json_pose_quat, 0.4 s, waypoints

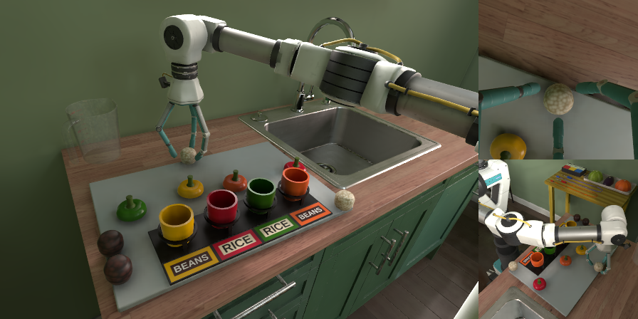R 688 80 45, 0 0 -100, -12 -99 0, 56, tips 0 -35 199, 30 17 199, -30 17 199. Camera 54 297 444, 73 -43 -53, -48 -88 6
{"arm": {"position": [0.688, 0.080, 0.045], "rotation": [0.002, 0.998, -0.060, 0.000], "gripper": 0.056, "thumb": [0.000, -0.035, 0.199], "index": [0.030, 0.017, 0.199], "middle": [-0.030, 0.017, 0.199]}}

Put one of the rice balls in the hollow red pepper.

{"arm": {"position": [0.688, 0.081, 0.042], "thumb": [0.000, -0.034, 0.200], "middle": [-0.030, 0.018, 0.200]}}
